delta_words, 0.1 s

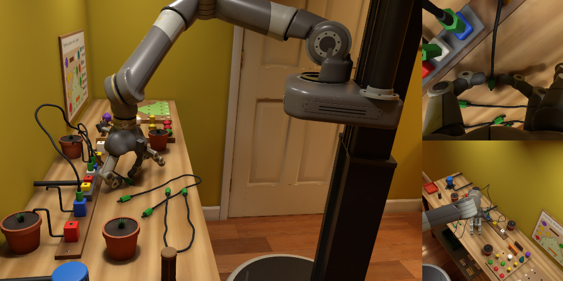R -222 470 891, -6 99 14, 55 -8 83, 26, tips 0 -26 158, 30 125 157, 0 24 160, -30 125 156. Camera 481, 2 35 94, 100 -6 0

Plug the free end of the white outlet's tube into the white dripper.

R right 0 close 8t500505500i500500501m500495500r500500500
